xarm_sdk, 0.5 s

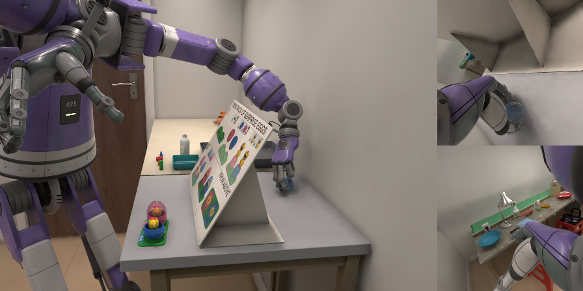R 427 -242 329, 74 -9 -67, -13 -99 0, 96, tips 15 -12 123, 21 106 124, 4 106 125, -13 107 122. L 430 452 24, 25 11 -96, -4 99 11, 39, tips 15 -19 124, 23 -73 125, 6 -72 125, -10 -40 59. Base. Camera 779 -461 408, -53 80 -27, 83 55 1
right.set_servo_cartesian([427.3, -241.8, 328.8, -179.7, -47.8, -7.8])
right.set_gripper_position(850)
right.move_thumb(14.9, -12.0, 123.1)
right.move_index(21.1, 105.6, 124.2)
right.move_middle(3.9, 106.3, 125.3)
right.move_ring(-12.6, 106.7, 121.6)
left.set_servo_cartesian([430.5, 452.4, 23.6, 173.8, 14.4, -179.2])
left.set_gripper_position(343)
left.move_thumb(15.2, -19.1, 124.3)
left.move_index(23.5, -73.3, 125.4)
left.move_middle(6.1, -72.5, 125.3)
left.move_ring(-9.8, -40.3, 59.1)
base.move(0.0, 0.0, 0.0)

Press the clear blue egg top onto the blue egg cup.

right.set_servo_cartesian([427.2, -241.9, 328.8, -179.6, -47.8, -7.8])
left.set_servo_cartesian([444.8, 412.5, 122.6, 170.7, 8.9, -177.4])
left.set_gripper_position(215)
left.move_thumb(16.4, -33.1, 121.4)
left.move_index(22.8, -66.8, 124.2)
left.move_middle(5.8, -65.7, 123.5)
left.move_ring(-9.8, -41.6, 56.6)
base.move(-0.2, -0.1, 0.0)
